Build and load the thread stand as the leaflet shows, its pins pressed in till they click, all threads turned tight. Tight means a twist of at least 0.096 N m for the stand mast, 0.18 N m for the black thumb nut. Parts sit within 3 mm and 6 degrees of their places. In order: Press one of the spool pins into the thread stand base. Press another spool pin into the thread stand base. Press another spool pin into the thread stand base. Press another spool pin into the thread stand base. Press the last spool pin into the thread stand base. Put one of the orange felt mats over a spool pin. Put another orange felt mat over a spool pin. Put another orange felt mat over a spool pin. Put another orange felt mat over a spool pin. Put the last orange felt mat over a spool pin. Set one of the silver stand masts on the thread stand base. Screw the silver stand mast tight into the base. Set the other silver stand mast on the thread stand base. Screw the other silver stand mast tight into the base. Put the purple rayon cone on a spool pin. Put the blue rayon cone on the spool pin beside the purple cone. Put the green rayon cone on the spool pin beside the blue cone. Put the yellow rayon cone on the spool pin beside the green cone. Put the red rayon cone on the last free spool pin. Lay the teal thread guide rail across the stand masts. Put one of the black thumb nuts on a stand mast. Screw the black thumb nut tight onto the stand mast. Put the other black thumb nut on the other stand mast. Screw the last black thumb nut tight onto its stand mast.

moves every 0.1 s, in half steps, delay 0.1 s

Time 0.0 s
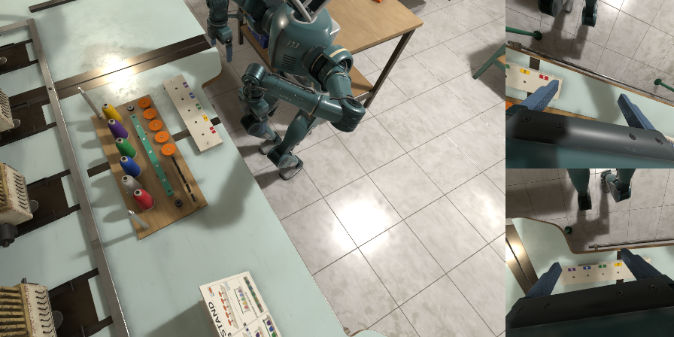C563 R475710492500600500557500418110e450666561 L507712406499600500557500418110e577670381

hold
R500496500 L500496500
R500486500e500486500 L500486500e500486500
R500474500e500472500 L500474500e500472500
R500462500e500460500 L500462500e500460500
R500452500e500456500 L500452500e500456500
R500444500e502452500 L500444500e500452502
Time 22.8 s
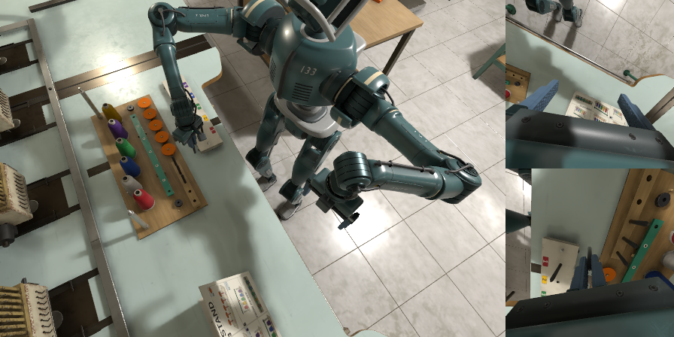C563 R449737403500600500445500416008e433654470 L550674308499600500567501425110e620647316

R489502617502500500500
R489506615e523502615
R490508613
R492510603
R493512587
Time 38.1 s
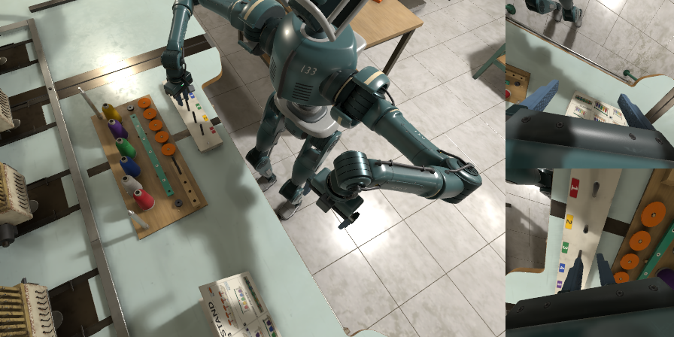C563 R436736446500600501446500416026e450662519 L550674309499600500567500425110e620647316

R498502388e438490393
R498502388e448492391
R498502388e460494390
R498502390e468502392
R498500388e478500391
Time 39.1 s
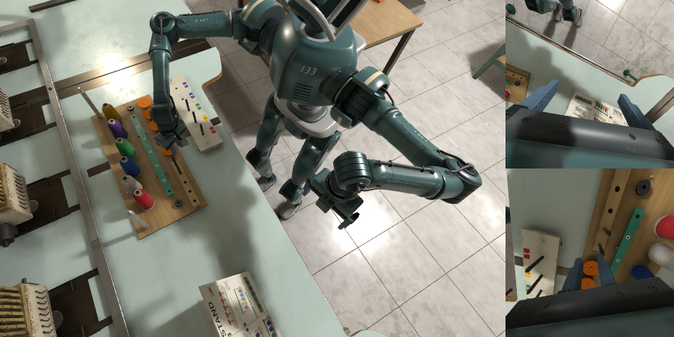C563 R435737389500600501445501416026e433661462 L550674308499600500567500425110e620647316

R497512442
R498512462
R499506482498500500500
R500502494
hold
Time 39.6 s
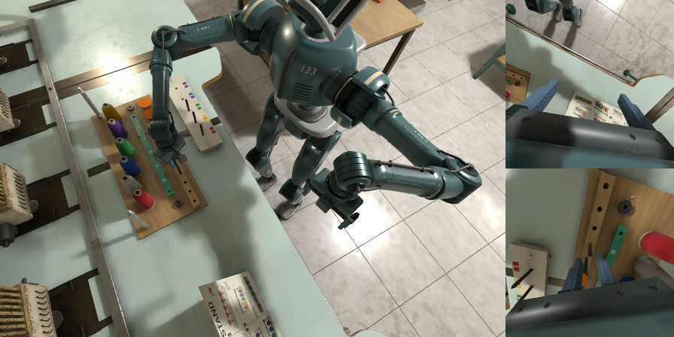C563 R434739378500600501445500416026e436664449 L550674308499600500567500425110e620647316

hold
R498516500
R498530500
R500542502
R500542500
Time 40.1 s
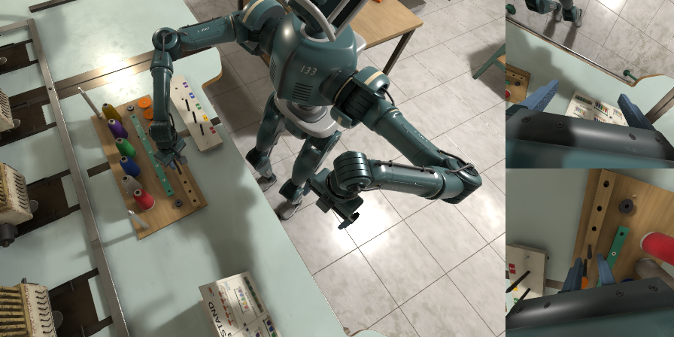C563 R434744378500600500445500416026e436667448 L550674308499600500567500425110e620647316

R500542500
R500534500
R500520500
hold
R500500500
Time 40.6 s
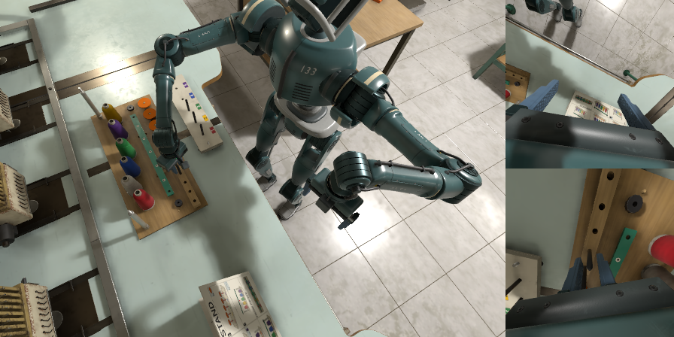C563 R434751378500600500446500416026e437670447 L550674308499600500567500425110e620647316

R500500500500500500474
hold
hold
hold
hold
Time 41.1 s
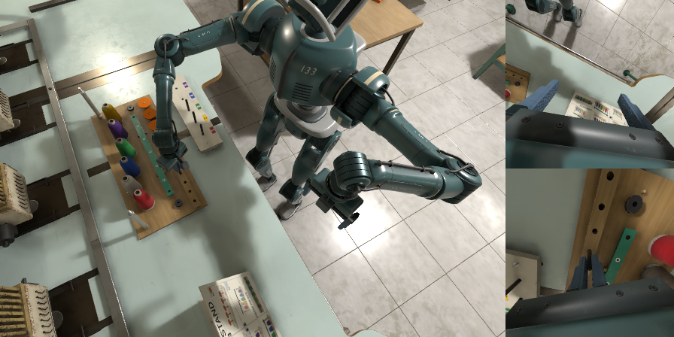C563 R434751378500600500446500416008e437670447 L550674308499600500567500425110e620647316

hold
R500498500
R500492500
R500482500
R500472500
R500466500
R500470500
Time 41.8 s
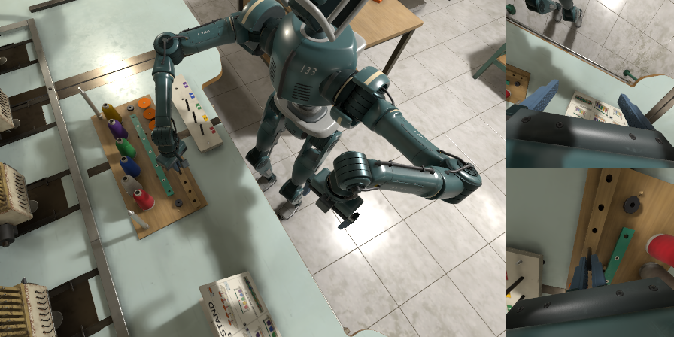C563 R434747378499600500445500416008e436668448 L550674308499600500567500425110e620647316

R500478500
hold
hold
R500500502
hold
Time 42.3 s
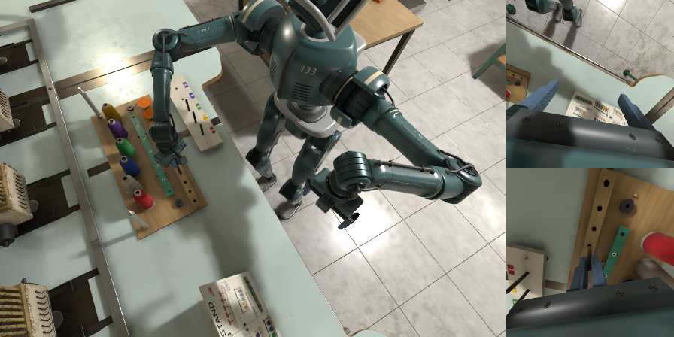C563 R434743378500600500446500416008e436666449 L550674308499600500567500425110e620647316

hold
R503492510
R505482524
R510472543
R516470561e487470561
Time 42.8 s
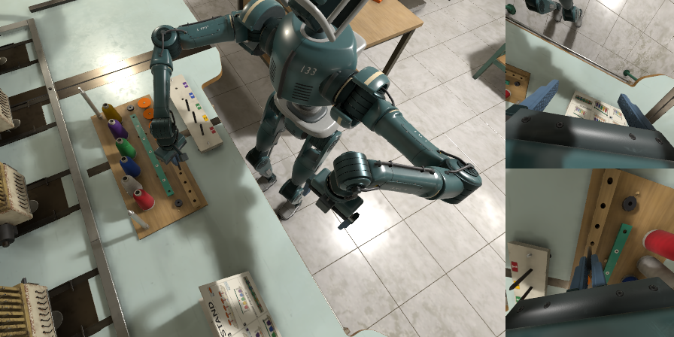C563 R435740382499600500445500416008e435664454 L550674308499600500567501425110e620647316

R517476581e488472577
R516488597e491484593
R506496606
R496500608
R488500607
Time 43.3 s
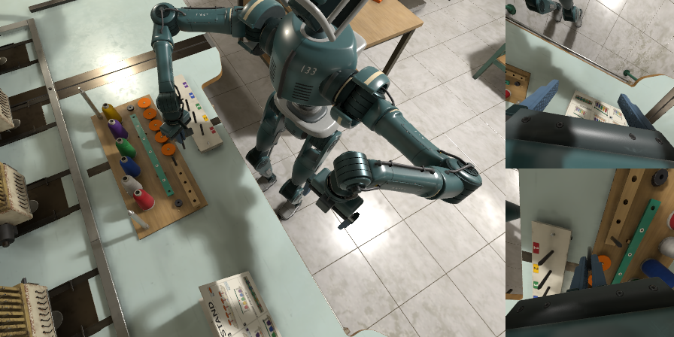C563 R438736407499600500445500416008e433660478 L550674308499600500567501425110e620647316

R484500607502500500500
R482500607
R484500607
R484500605
R484500607
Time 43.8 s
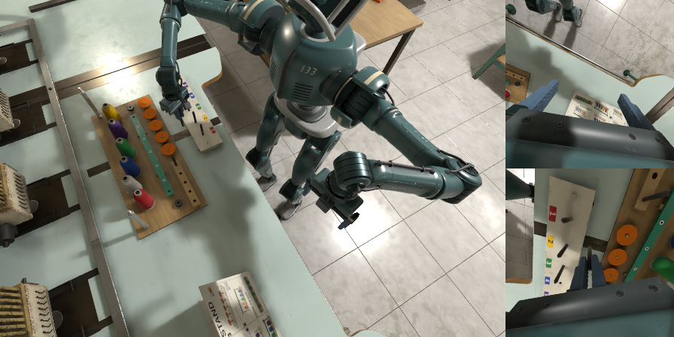C563 R433736434500600500445500416008e441661506 L550674308499600500567501425110e620647316

R484502607
R484504607
R484508605
R486510603
R487512591
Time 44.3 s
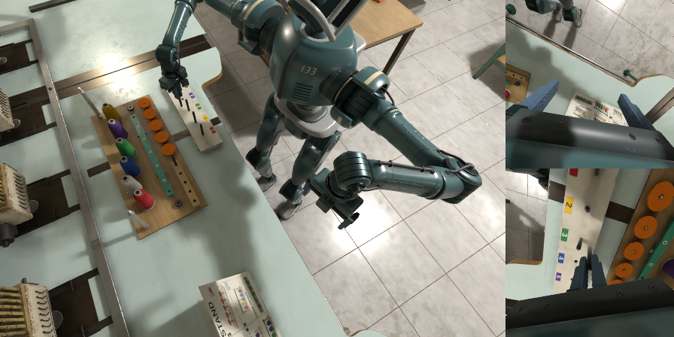C563 R430737459500600500446500416008e454662524 L550674308499600500567501425110e620647316

R488514577e552508537
R491512555
R492508537
R497504518
R498502506
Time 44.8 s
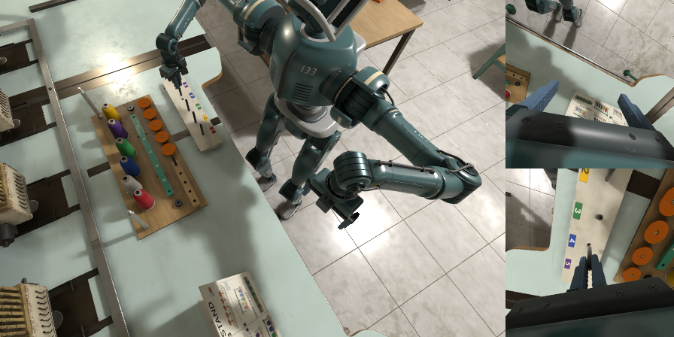C563 R427740475500600500445500416008e467663534 L550674308499600500567501425110e620647316

hold
hold
R500518500
R500534500
R500536500502500502500
R500526500
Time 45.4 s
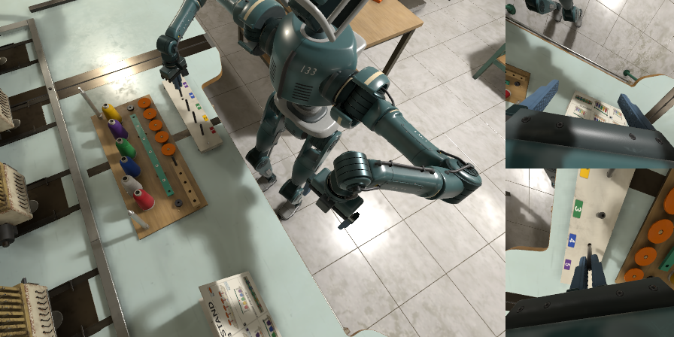C563 R427745475500600501446501416008e465663533 L550674308499600500567500425110e620647316

R500520500
R500516500
R500512500
hold
hold
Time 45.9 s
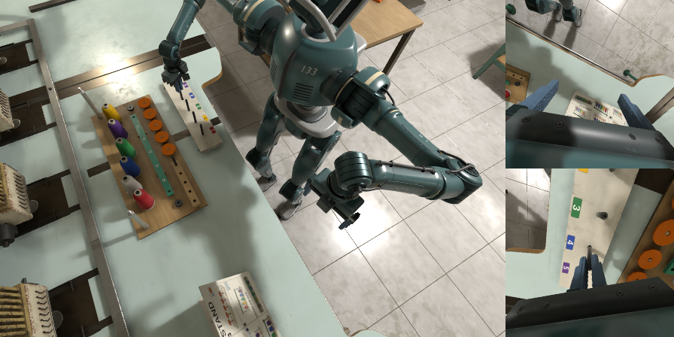C563 R427747475499600502445501416008e464663532 L551674308499600500567501425110e620647316

R500504500
R500496500
R500494500
hold
hold
hold
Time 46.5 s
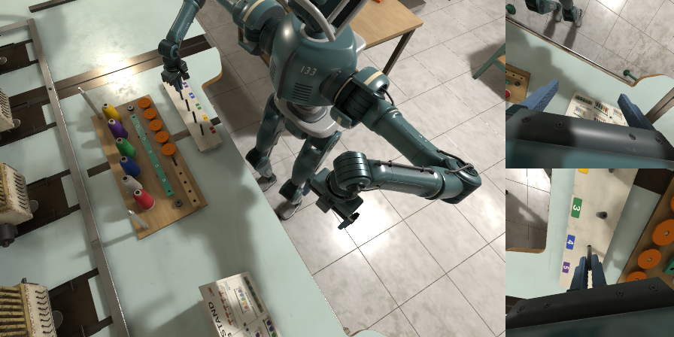C563 R427746475499600502445501416008e464663532 L550674308499600500567501425110e620647316

R500504500498500498500
R500506500
R500510500
R500512500
hold
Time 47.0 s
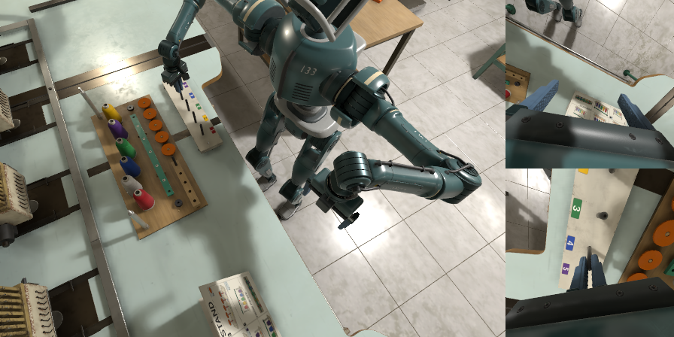C563 R427748475500600501446501416008e464663532 L550674308499600500567500425110e620647316

hold
hold
R500510500
R500518500
R500522500
R500524502
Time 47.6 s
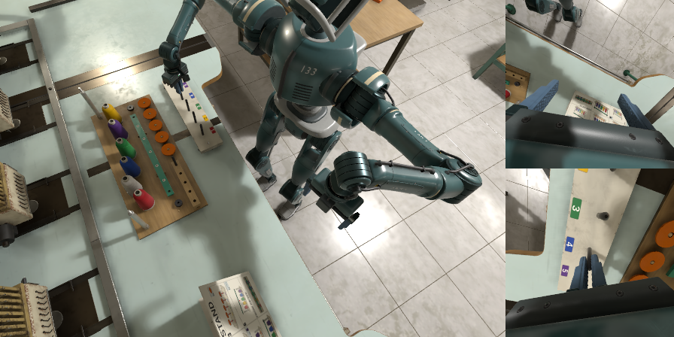C563 R428750475500600501445501416008e463662531 L551674308499600500567501425110e620647316

R500528502
R500528502
R500530502
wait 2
R500522502
R500514502
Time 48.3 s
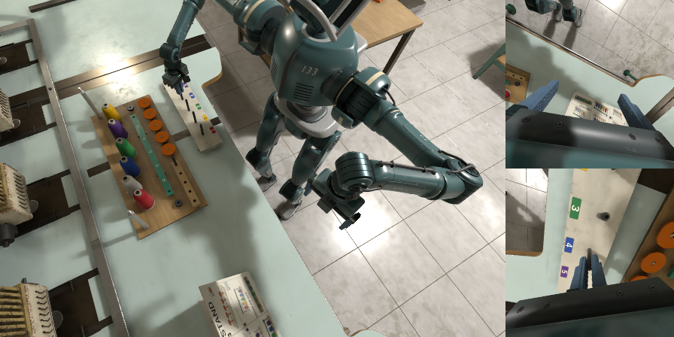C563 R427751475499600501445501416008e462662531 L551674308499600500567501425110e620647316

R500506502
R500500502
R500498500
R500498500
hold
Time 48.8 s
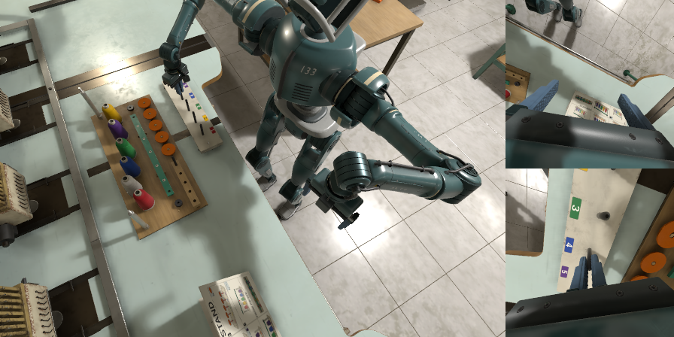C563 R427751475500600500445500416008e463663531 L550673308499600500567500425110e620647316

hold
R500498500500500500513
hold
hold
hold
R500492500
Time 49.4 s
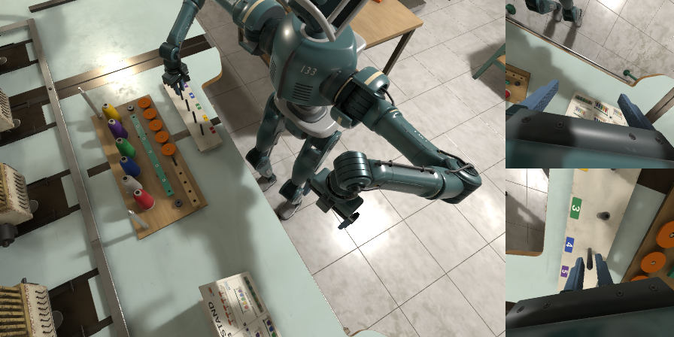C563 R427750475500600500445500416021e463662531 L550674308499600500567500425110e620647316

R500476500
R500454494500500500505
R501434486
R502434458
R502456422
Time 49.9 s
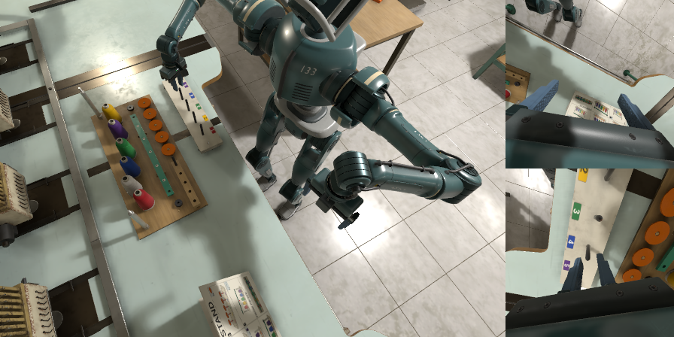C563 R428738471500600500445500416026e464662532 L550673309499600500567500425110e620647316

R500480394
R501496384
R501500382e419490410 Le500500500
R503502382
R501500382
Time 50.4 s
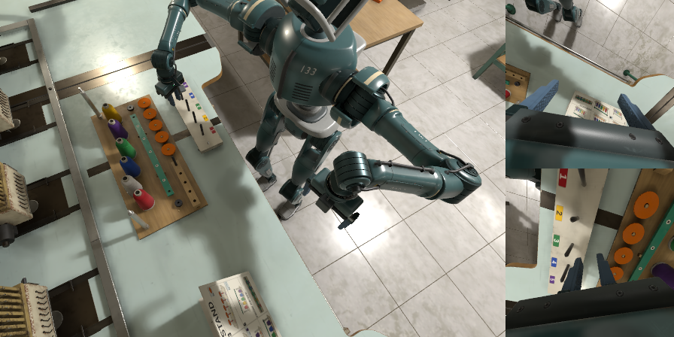C563 R428736442500600501445500416026e445660511 L550673309499600500567500425110e620647316

R503504384
R501502382
R501502382e464496388
R501502382e472498387
R503502382e482500387
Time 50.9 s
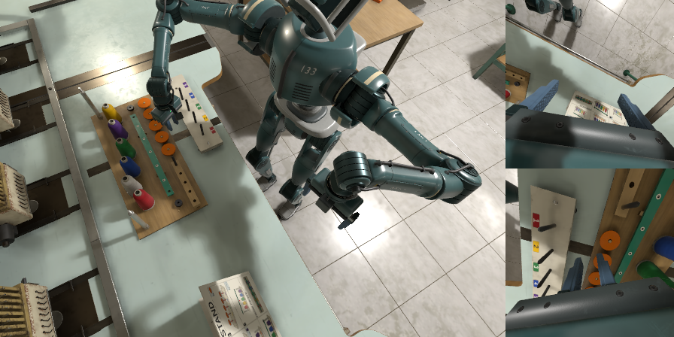C563 R428736412500600501445501416026e434660482 L550674308499600500567500425110e620647316

R504504390e490504394
R502508402
R500512424
R501512446
R500508470
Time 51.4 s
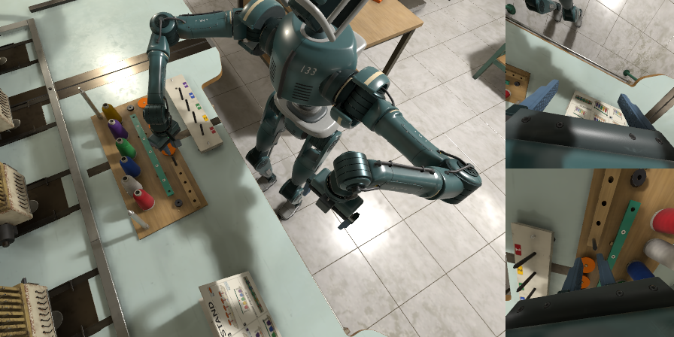C563 R429739389500600501445501416026e433662460 L550674308499600500567500425110e620647316

R499504488
hold
hold
hold
R500500500500500498500
R500502500
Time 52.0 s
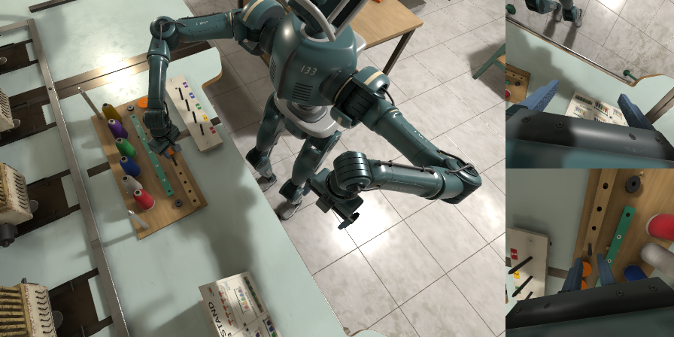C563 R429739387500600501445500416026e434662458 L550674308499600500567500425110e620647316

R498516502
R498530502
R500540502
R500542500
R500540500
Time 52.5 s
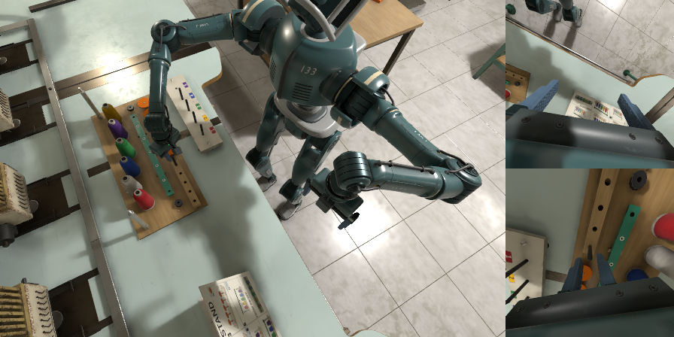C563 R429746388500600501445501416026e434666457 L550674308499600500567500425110e620647316

R500534500
R500520500
hold
hold
R500498500500500500474
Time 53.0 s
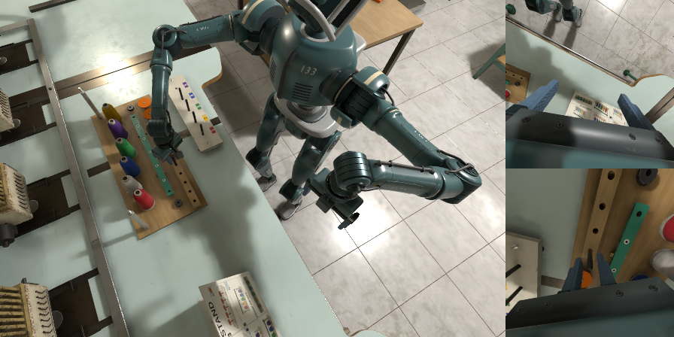C563 R429751388500600501446501416026e434669456 L550674308499600500567500425110e620647316

hold
hold
hold
hold
hold
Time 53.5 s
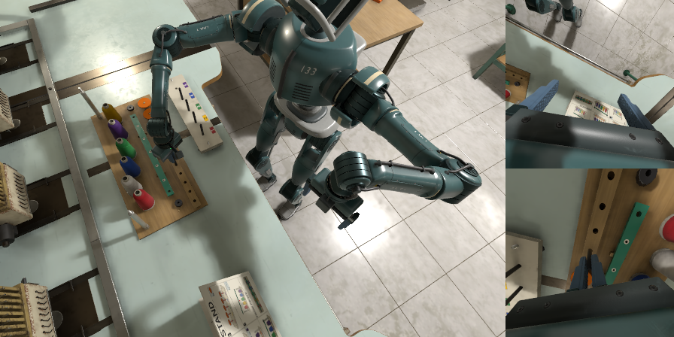C563 R429751388500600501446501416008e434668456 L550674308499600500567500425110e620647316

hold
R500492500
R500482500
R500472498
R500468500
R502470500
R502478500
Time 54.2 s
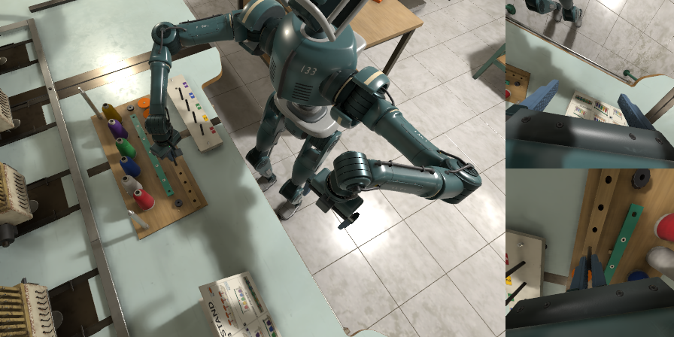C563 R429745388500600501445501416008e434665458 L550674308499600500567500425110e620647316

R500488500
hold
hold
hold
R499494512
R498486528
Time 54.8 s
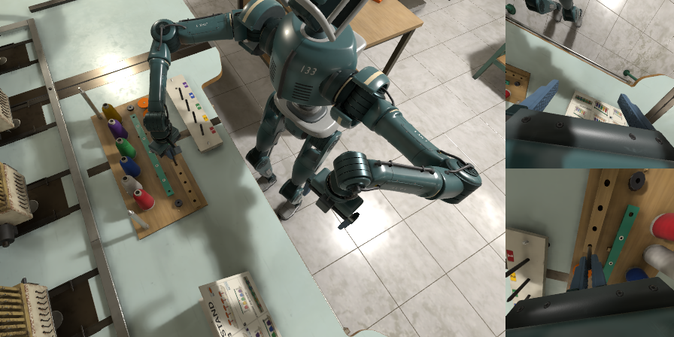C563 R429743388500600501446501416008e434664459 L550674308499600500567500425110e620647316

R495480552
R494480574
R491486595500500500500e499480594
R490490605
R488494611
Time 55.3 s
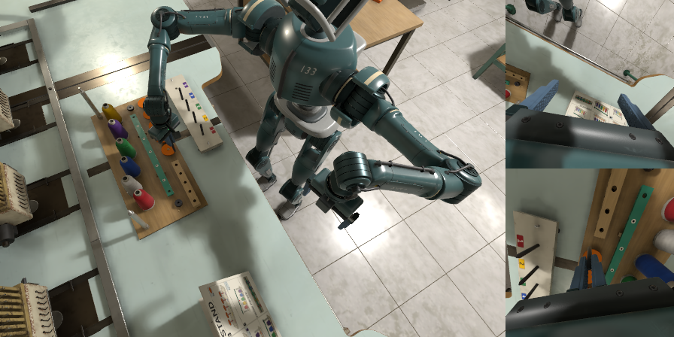C563 R427739405500600500445500416008e433660479 L550674308499600500567501425110e620647316

R488494613
R490496613
R490496611
R488496611
R488496611
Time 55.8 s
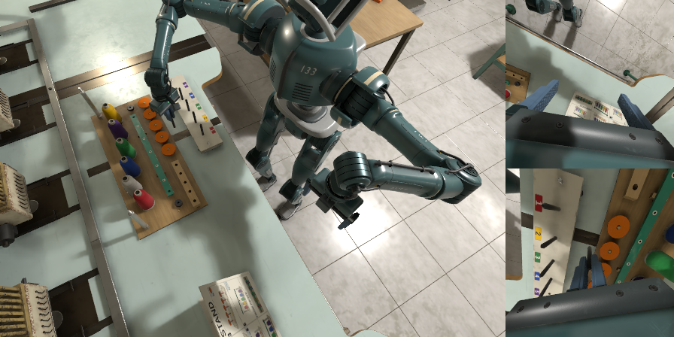C563 R425737434500600500446500416008e442661506 L550674308499600500567501425110e620647316

R488496613500500502500
R490498611
R490500611
R488502611
R488506613502500500500
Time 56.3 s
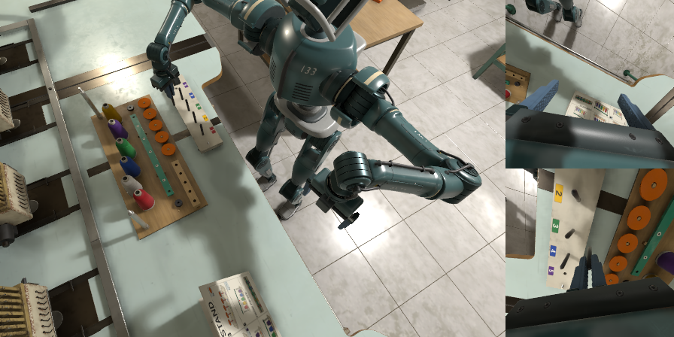C563 R422736463500600500446500416008e458662528 L550674308499600500567501425110e620647316

R490510609e567508548
R491514597e556510539
R491516583e546506529
R493514560e531502518
R494508538
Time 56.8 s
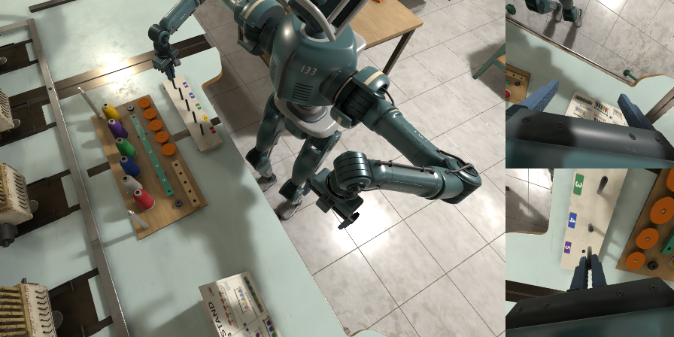C563 R419739488500600500446500416008e472664537 L550674309499600500567501425110e620647316

R497504518
hold
R500500500
hold
R500502500
R500516500
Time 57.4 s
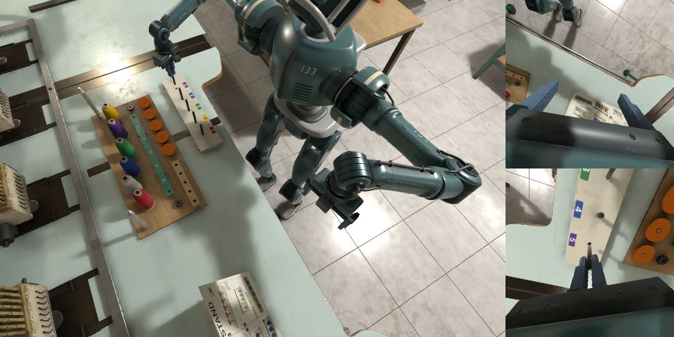C563 R419740491500600501446500416008e472664538 L550674308499600500567500425110e620647316

R500532502
R500534502
R500526500
R500518500
R500514500
